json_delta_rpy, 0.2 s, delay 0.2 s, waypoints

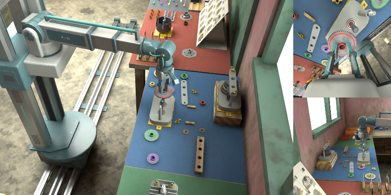R 694 -155 140, 0 0 -100, -76 -65 0, 22. Camera 788 -1183 1134, -12 69 -72, 99 17 0

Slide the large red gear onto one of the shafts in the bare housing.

{"arm": {"position": {"x": 0.2, "y": 0.0, "z": -19.6}, "rotation": {"roll": 0.3, "pitch": 0.1, "yaw": -0.5}, "grip": 0.10}}
